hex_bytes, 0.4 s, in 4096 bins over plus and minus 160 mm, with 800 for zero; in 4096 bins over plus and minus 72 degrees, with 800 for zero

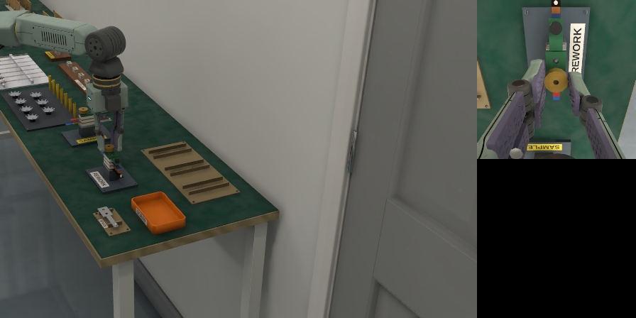R -267 768 1511, 0 100 0, -87 0 -50, 24. Camera 867, 3 47 88, 100 -6 0

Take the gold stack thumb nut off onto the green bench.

7FB7F97FC8077F7D99BAF
